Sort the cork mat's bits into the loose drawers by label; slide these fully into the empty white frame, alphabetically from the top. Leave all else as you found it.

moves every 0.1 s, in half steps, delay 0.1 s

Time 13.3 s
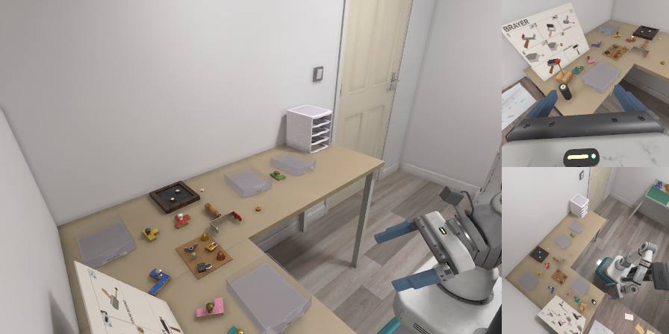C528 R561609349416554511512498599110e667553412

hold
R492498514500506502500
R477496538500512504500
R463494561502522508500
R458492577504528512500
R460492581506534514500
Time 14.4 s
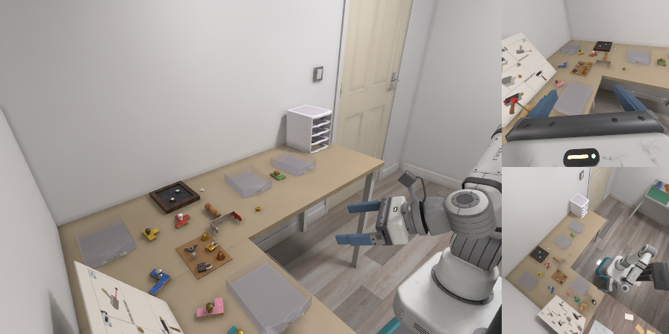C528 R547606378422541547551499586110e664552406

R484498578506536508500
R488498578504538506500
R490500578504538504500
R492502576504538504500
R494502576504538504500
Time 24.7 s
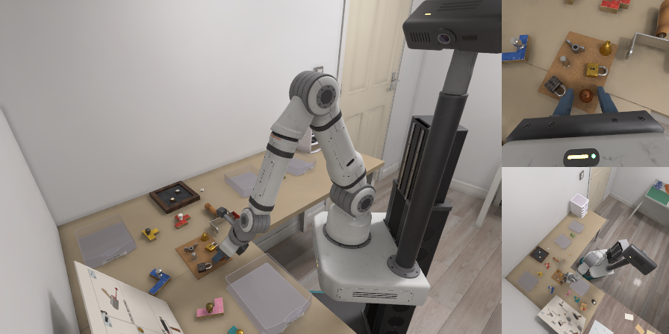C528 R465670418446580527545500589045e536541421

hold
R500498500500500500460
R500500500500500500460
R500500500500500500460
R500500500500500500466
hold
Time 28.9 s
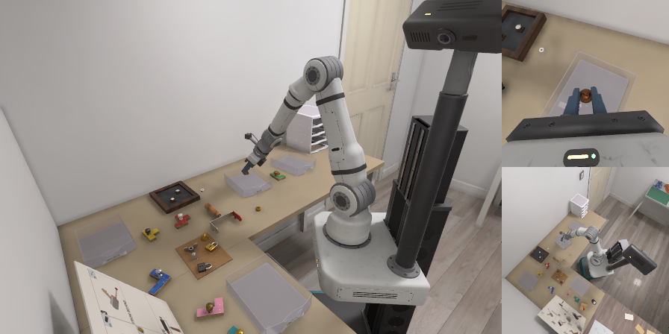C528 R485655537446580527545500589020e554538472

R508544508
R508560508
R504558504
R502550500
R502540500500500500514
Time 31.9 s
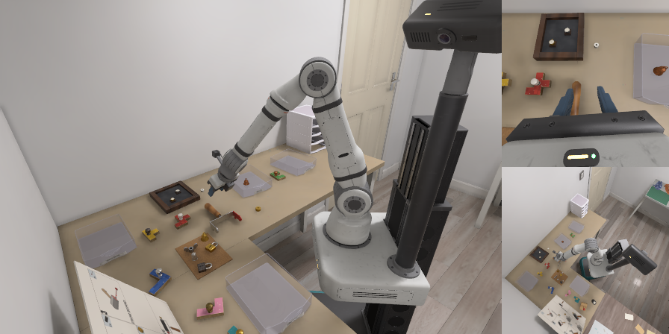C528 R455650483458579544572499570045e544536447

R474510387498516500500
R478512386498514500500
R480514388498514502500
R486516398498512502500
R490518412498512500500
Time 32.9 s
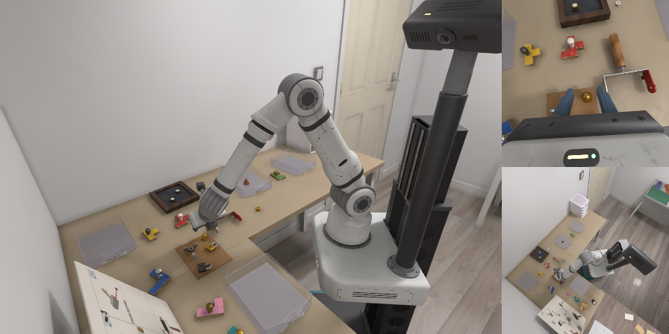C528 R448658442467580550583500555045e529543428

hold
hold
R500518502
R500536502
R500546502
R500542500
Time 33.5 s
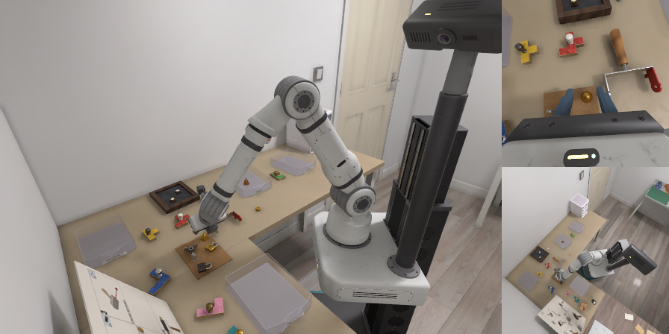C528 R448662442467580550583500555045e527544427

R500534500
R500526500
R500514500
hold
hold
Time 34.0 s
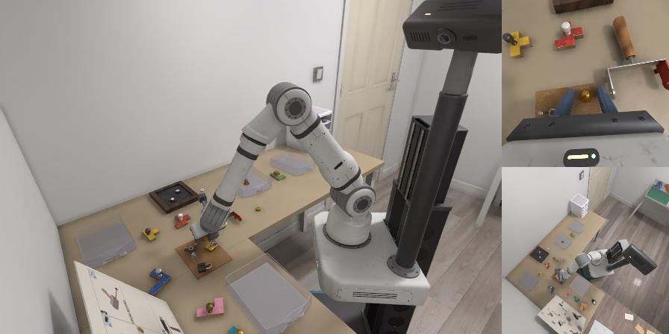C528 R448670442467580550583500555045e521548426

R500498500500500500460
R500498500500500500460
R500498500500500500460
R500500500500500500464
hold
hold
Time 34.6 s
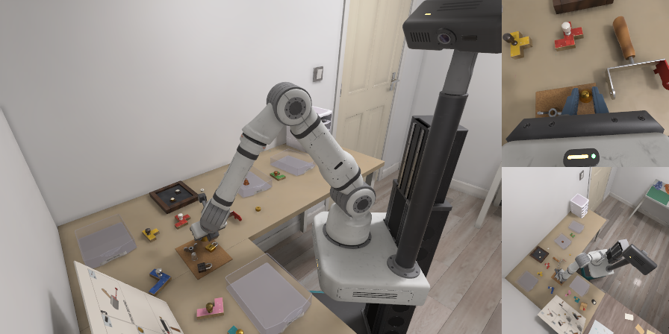C528 R448670442467580550583500555025e522548426

hold
hold
R500480500
R500454504
R501428526500500502500
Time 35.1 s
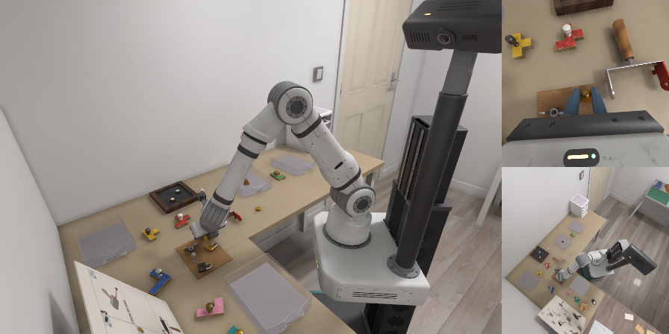C528 R448667442467580550583500555021e522547426

R507424550502502504500
R516436578
R526456597502504502500
R536474607504504500500
R540484607504506500500
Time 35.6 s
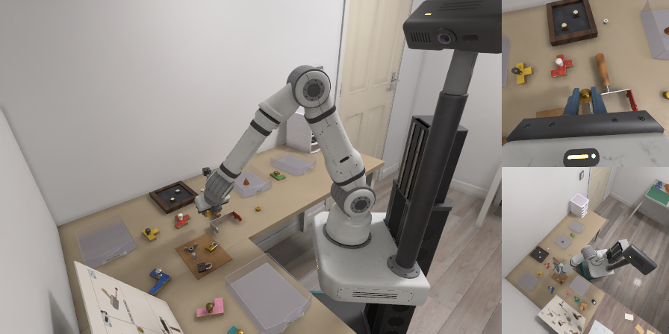C528 R451653457466579551584501554021e535539435

R546490605
R550492605500506500500
R554494603500506500500
R554496601502506500500
R556498599502504498500
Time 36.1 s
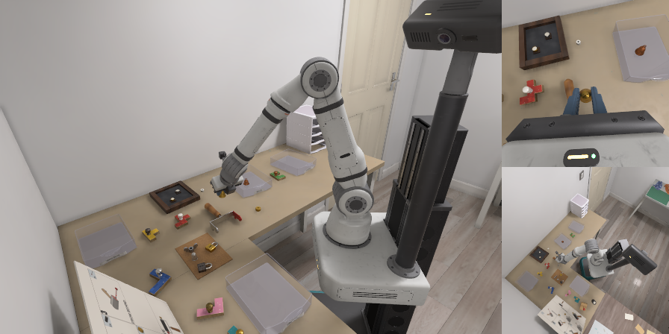C528 R463650483468578553586501550021e544535444

R560498599500506498500
R562498597
R564500595500506500500
R566502593
R566504589498504498500
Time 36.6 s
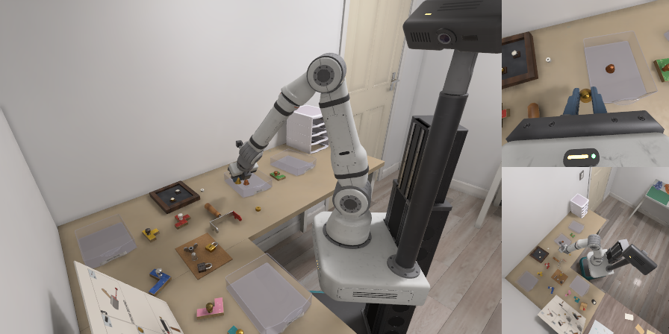C528 R479650511471578555589500546021e551534452

R562506579498504498500
R555508567498504500500
R539518545498504500500
R525522527
R510518510
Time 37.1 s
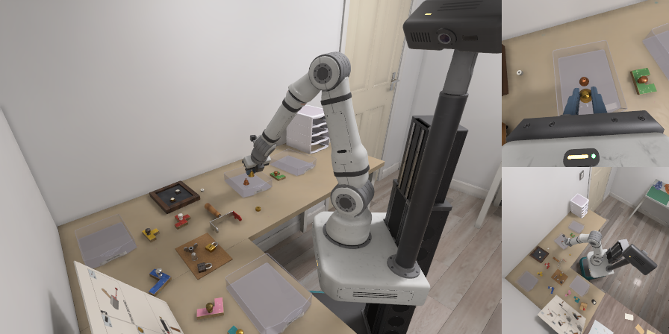C528 R492652527473580554590501544021e555534458

R504508504
hold
hold
hold
R498514500
R498528500
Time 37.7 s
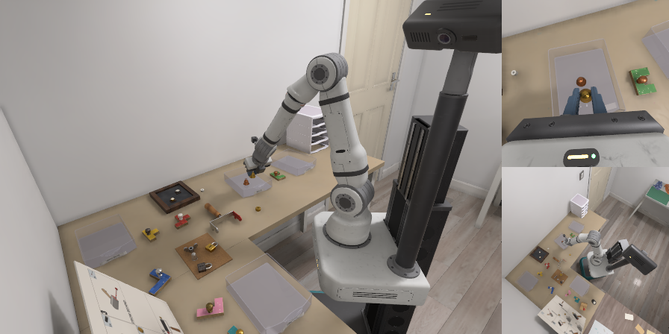C528 R494654529473580554590500544021e554534460

R498540500
R498540498
R498542498
R498540500
R500536500
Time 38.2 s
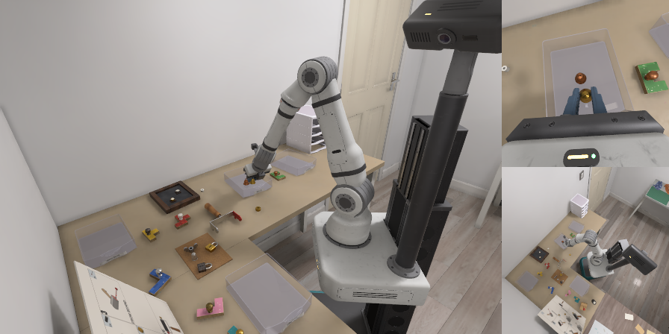C528 R493663528473580554590500544021e547538465

R500526500500500500514
R500514500
hold
hold
hold
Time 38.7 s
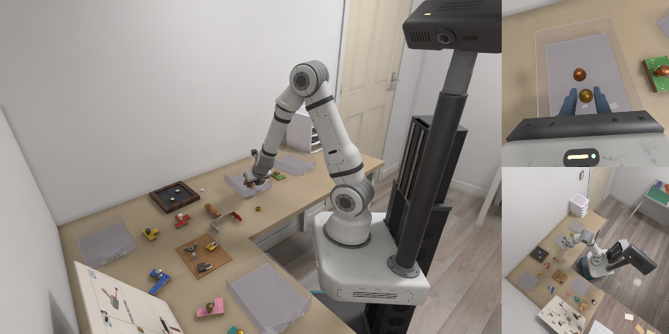C528 R493669528474580554590500544035e543540469

hold
R502476500
R502452500500500500510
R500438498
R494442492500496500500
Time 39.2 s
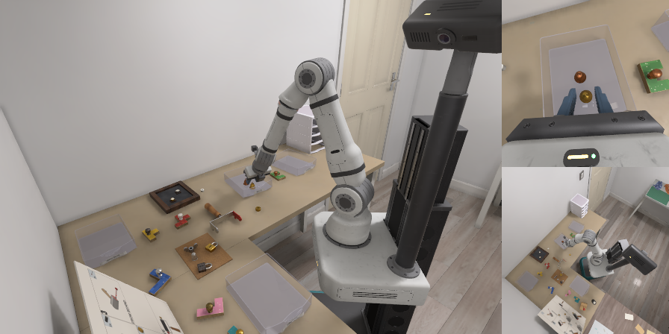C528 R493663528473580554590500544038e546538466

R477446470502486500500
R459450441502476500500
R444460415500466500500
R436472403500460498500
R436482395500458498500
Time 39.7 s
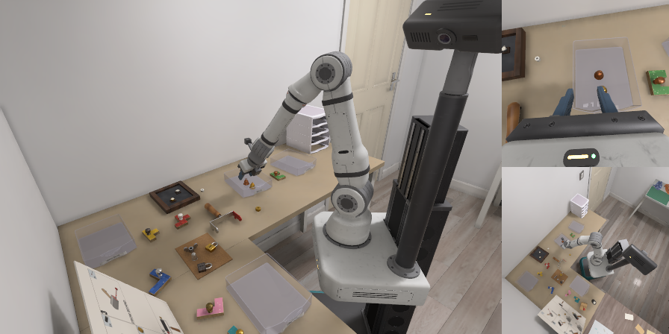C528 R484651515464579549581500559045e555533455

R438488391498458498500
R442492389498458500500
R446496387498456500500
R450498385498456498500
R452500385496458498500
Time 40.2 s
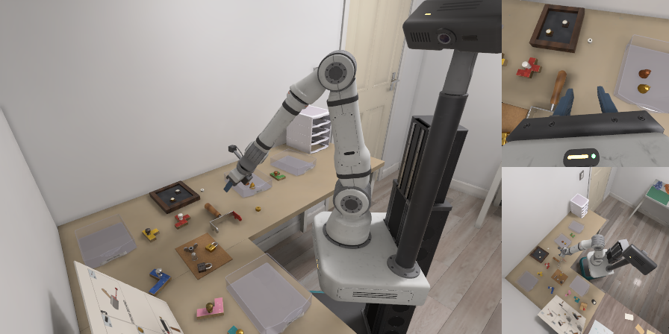C528 R470648487450580533554499584045e558532448

R454502383496458498500
R458506381496458500500
R462506379498456500500
R466508379498456500500
R469512377498456500500
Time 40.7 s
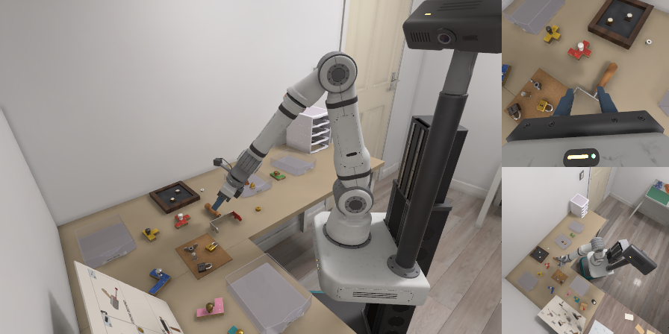C528 R459649458443581512520500598045e555532444

R471514375498458500500
R475514373498458500500
R479514374498458500500
R483516378498460502500
R486518384500462502500
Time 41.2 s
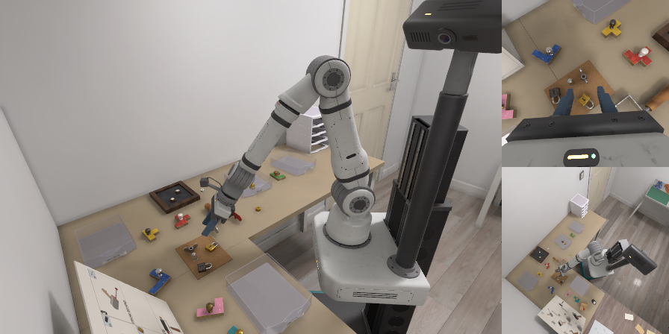C528 R453652426443581490484501599045e548534438

R488518396500466504500
R492520414500472504500
R495522446498482502500
R499524474
R500516492
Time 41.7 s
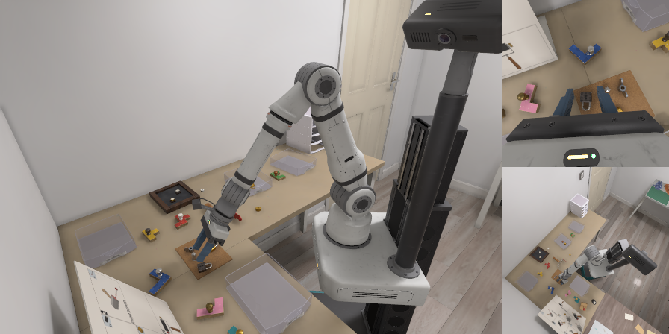C528 R451657405445580477462500593045e541537432

R502508498500498502500
hold
R500500502500500500500
hold
hold
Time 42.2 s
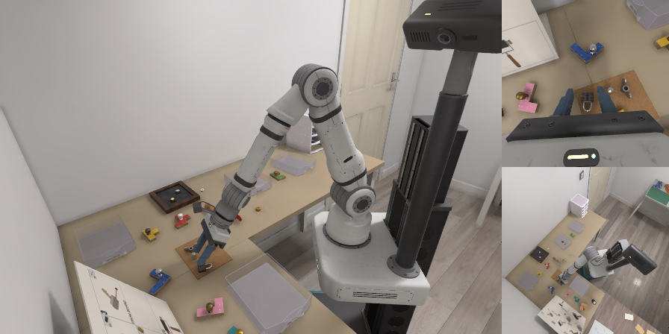C528 R451659405445580477461500592045e539538431

hold
R502512502
R502528502
R500540500
R498544500
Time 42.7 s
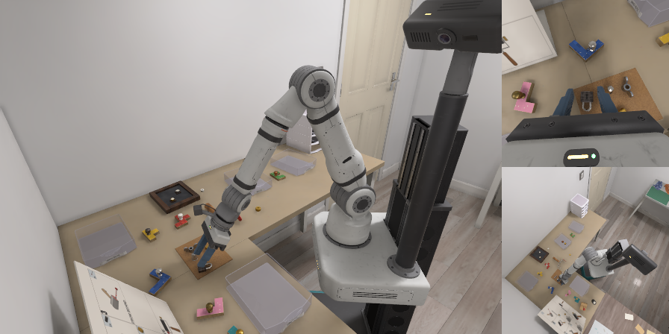C528 R451661405445580477462500592045e537539431

R500538500
R500532502
hold
R500506500
R502500500
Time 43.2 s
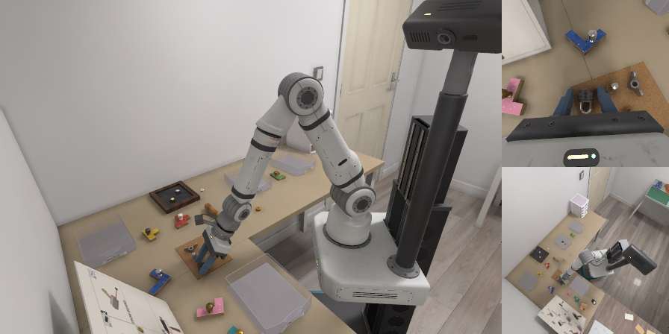C528 R450670405445580477462500592045e529543429

R502500500500500500460
R500500500500500500460
R500500500500500500460
R500500500500500500466
hold
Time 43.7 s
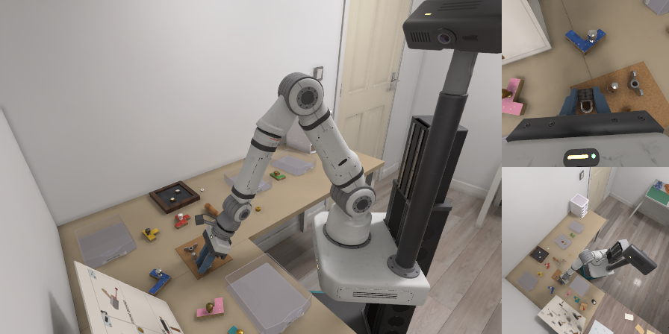C528 R451670405444580477462500592029e529543429

hold
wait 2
R500478500
R502454502
R504440522500504500500
R507446548500508500500
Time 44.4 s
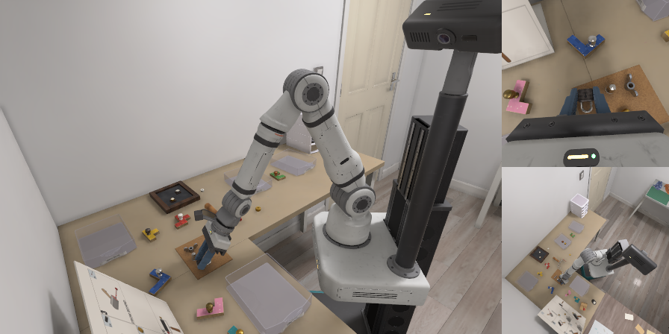C528 R451664405445580477462500592029e533541430

R512460580498514500500
R518470604498520502500
R522476618500522502500
R524480621500524502500
R528482619500524502500
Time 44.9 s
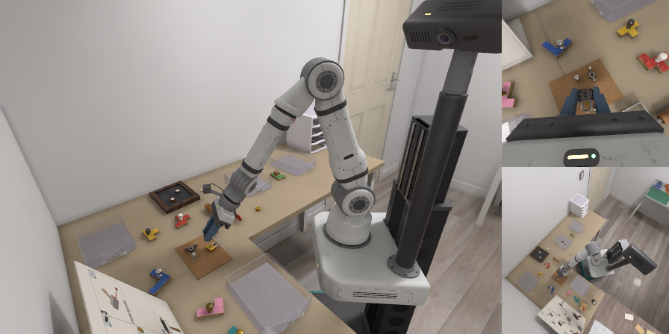C528 R455655429441579484475501597029e545535439

R530484619500524502500
R532486619500524500500
R534488621502524500500
R538492619502524500500
R542492619502526500500
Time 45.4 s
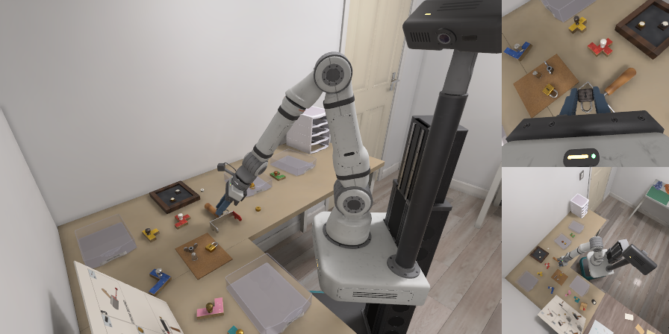C528 R463652459438579496496501600029e554533446

R544494617500526500500
R546494617500526498500
R548496615502526498500
R552496615502526500500
R554496613502526500500
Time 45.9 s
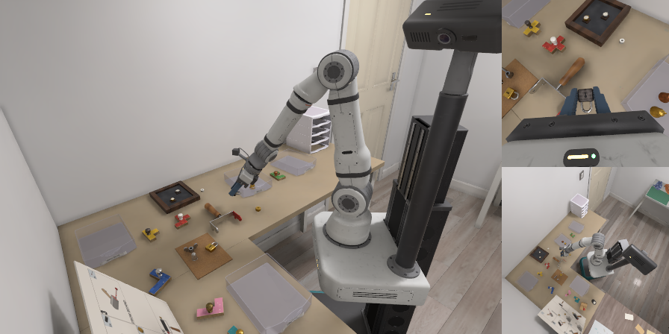C528 R474651488439579510518501598029e559532451

R558496613500526498500
R560498611500526498500
R562498609502524498500
R564498607502524498500
R566498605500526498500
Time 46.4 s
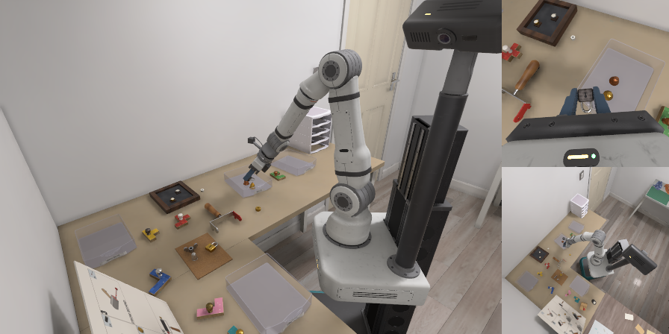C528 R489650516443579522538501593029e562532457

R568498605500526498500
R572498604502526498500
R574498602502526500500
R576500600500526500500
R578498600500524498500
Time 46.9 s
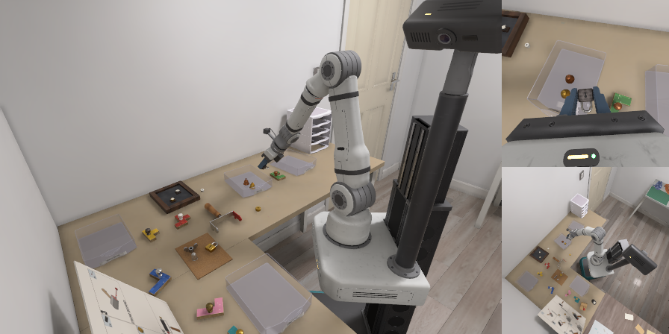C528 R507650541450580534557501582029e564534465

R580498598502524498500
R582498596502524498500
R582500594500524500500
R584502592500524500500
R584504586500524500500
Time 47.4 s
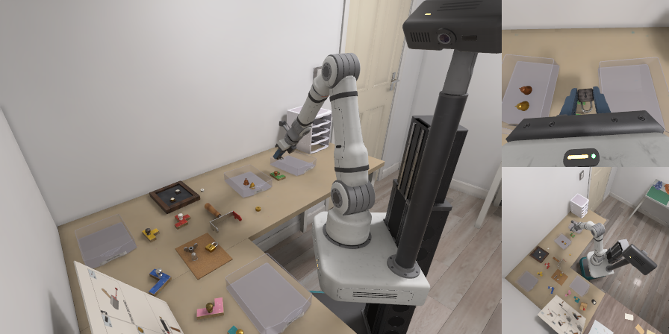C528 R528650565458580543573501569029e568536475

R578506578502522498500
R569508567502520498500
R551518547500514500500
R531522529500508500500
R514516512
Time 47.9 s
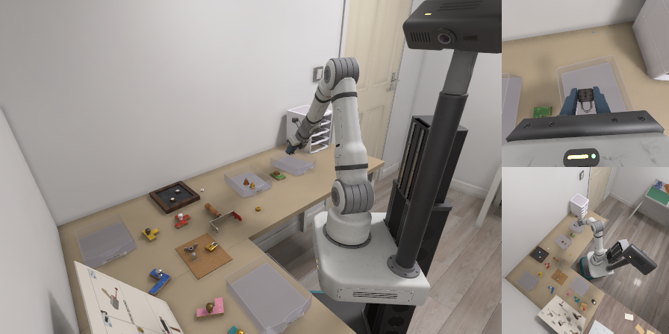C528 R545653582466580549583501556029e572541486

R504506504
hold
hold
hold
R506522500
R512544500
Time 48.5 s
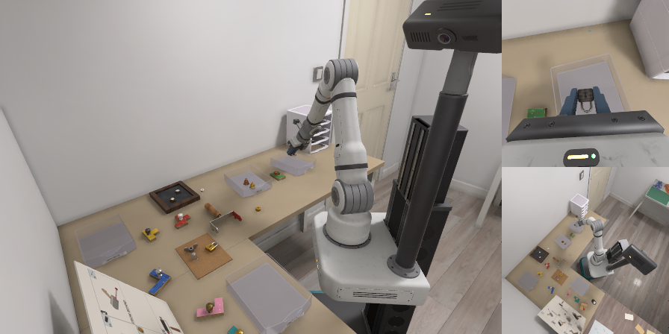C528 R546655583467580550583500555029e572542488

R512562502
R508560500
R502550498
R500538500500500500513
R498520500
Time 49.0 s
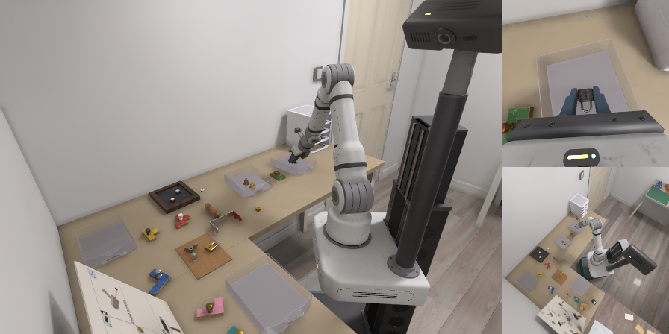C528 R548668583467580550583500556029e573547497

R500508500
hold
hold
hold
R498474500
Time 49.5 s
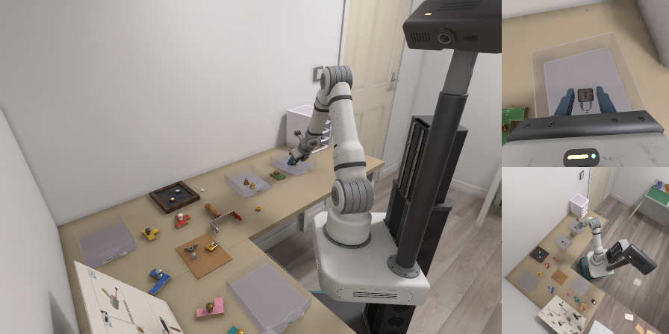C528 R548670583467580550583500556042e572548499

R498448500500500500503
R494430494500498500500
R484430486500494500500
R457440463502484502500
R429452439502472502500
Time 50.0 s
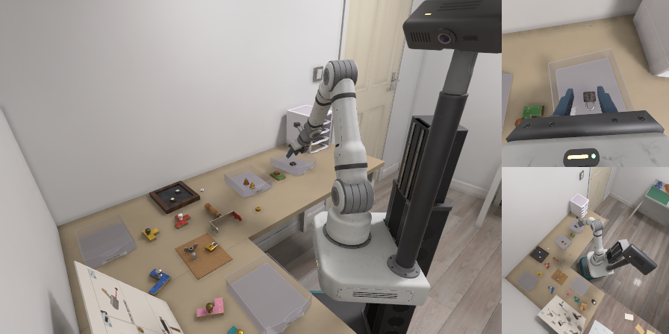C528 R546657581465580549582500558045e573543490

R414468422502466502500
R412476418500464500500
R414486414500464500500
R414490410500462500500
R416496408498462502500
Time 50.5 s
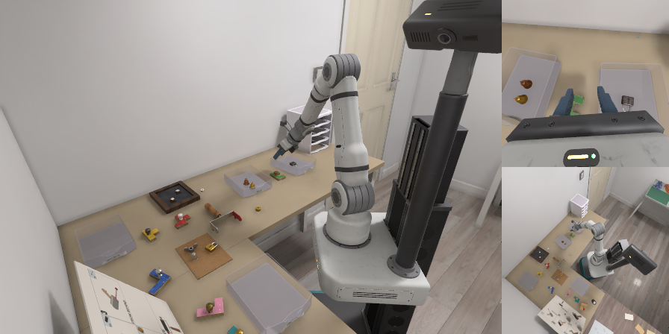C528 R525650561452579538561500579045e569537477

R420498406498462502500
R422502404498464502500
R424502402498464500500
R424502402498464500500
R428502400498462502500
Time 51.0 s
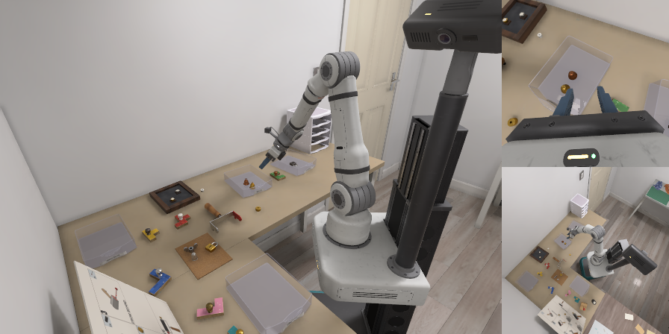C528 R505650537443580520534501594045e565535469

R430504399498462502500
R432504397498462500500
R434506397498464500500
R438506395498464500500
R442504393498464502500
